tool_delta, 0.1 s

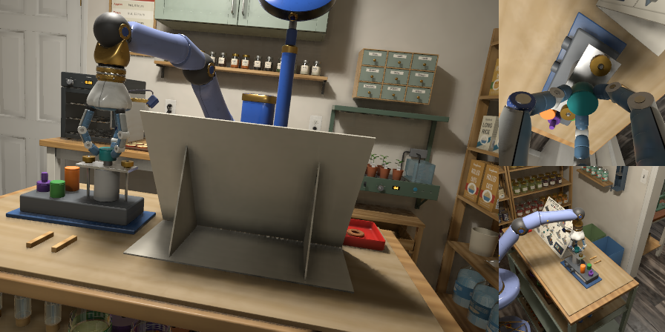R -300 140 769, -1 100 1, -10 1 -99, 31, tips 0 -22 146, 21 12 146, -21 12 145. Base. Camera 313, 2 18 98, 99 -11 0

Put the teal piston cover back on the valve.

R500500508500500500485t500513494i483490492m516491492 B500500500
